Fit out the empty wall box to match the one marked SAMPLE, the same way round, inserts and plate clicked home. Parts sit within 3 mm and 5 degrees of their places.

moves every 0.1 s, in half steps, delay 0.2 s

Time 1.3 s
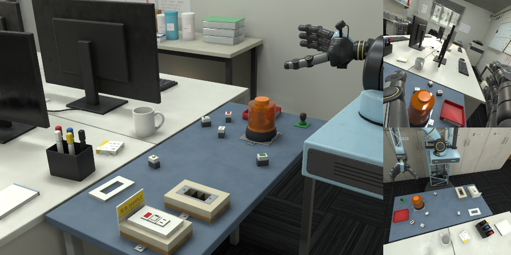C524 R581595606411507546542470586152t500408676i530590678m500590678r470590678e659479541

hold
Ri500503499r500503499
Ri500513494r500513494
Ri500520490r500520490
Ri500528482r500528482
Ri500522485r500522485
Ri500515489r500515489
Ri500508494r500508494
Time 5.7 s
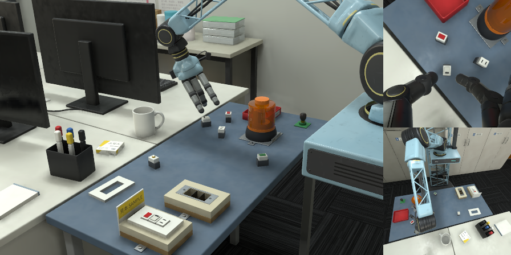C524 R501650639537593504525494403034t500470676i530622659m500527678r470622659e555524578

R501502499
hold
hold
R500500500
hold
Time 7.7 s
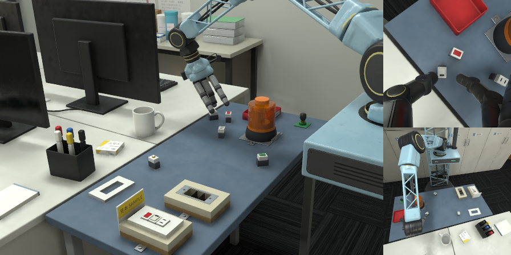C524 R511654652537593502524493403034t500470676i530622659m500527678r470622659e559530583

R508500512
R506498511501496501500
R503500508
hold
hold
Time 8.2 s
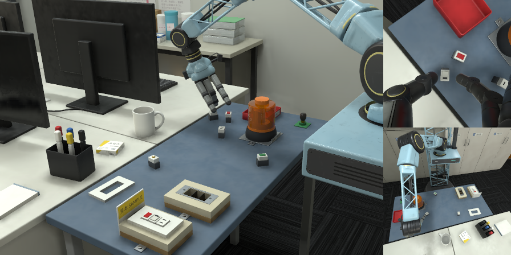C524 R512654655536593504526494404034t500470676i530622659m500527678r470622659e560530583

hold
R500508500
R500520500
R499540499
R499552499
R500546500
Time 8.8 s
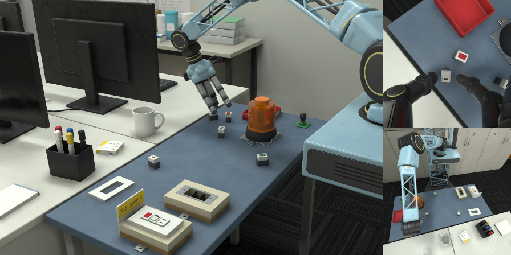C524 R512658655536593504526494404034t500470676i530622659m500527678r470622659e559533584

R500530500
R500512500500500500500
hold
hold
Rt500502500i500502498m500499500r500502498
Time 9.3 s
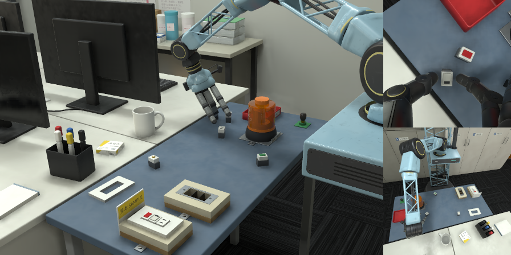C524 R512665655536593504526494404034t500470676i530622659m500527678r470622659e558538585

R501498499t500506500m500495500
Rm500492500
Rt500506500i500503497m500495500r500503497
Rt500506500m500495500
Rt500502499m500498499
R500490500t500508497i500502499m500488496r500501499
R499478499t500514494i500498501m500478491r500498502
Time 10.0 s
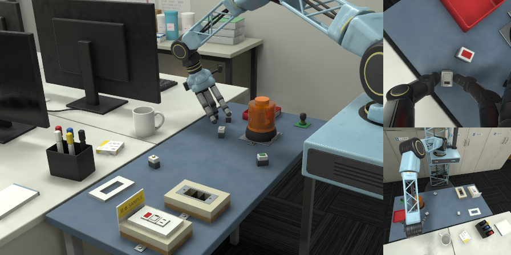C524 R512665655536593504526494404021t500477676i530621660m500521678r470621660e558537585

R500460492500504500500t500518492i500494505m500472487r500494505
R498450479500508500500i500492506m500473488r500493506
R494458451500522500500t500518493i500492506r500492506e508458488
R488476421500536500500i500492506r500493505
R489490403499546499500i500492505r500495504
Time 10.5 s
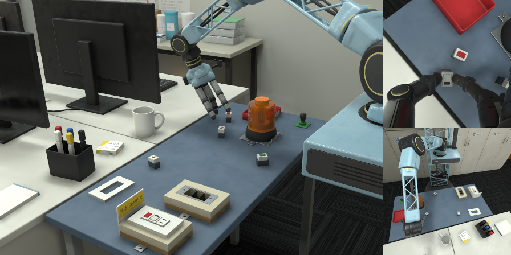C524 R512657652536593503522494403016t500479675i530615665m500518677r470614666e560529582

R487494393499552499500i500492505r500496503
R487496390497554500500i500495503
R485498389497552500500i500495503
R485498389497552500500
R487498387497552500500
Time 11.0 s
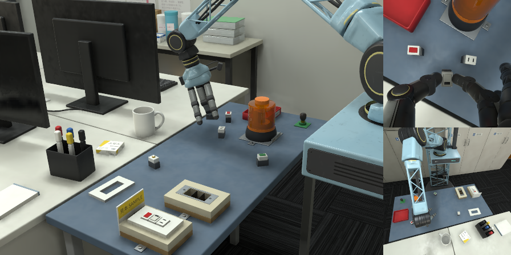C524 R509654625534593488478495403016t500479675i530605672m500519677r470608670e559518577

R487498387497554500500
R488496389497554500500
R488496389496552502500
R487498387497552503500
R487498387499552501500
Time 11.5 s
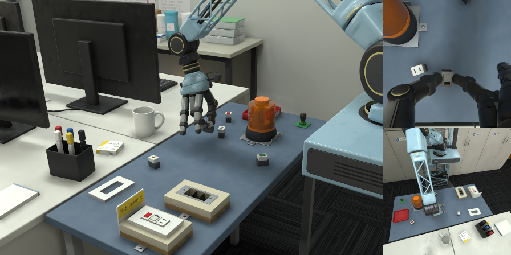C524 R506654598526593475440496420016t500479675i530602674m500519677r470608671e559508571

R487498387497552500500
R488496389497554500500
R488498389497554503500
R488496386497552503500
R488498386497552500500
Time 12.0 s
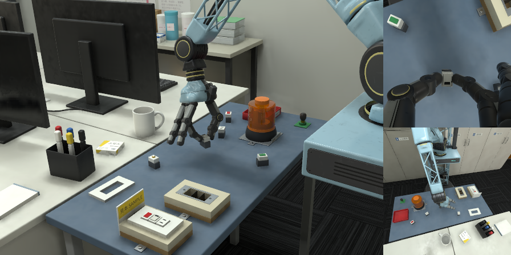C524 R503653569511593466410495457016t500479675i530602674m500519677r470608671e560497562

R488498386497552500500
R488498386499552501500
R488496386499552501500
R488496386499552501500
R488498386499552501500
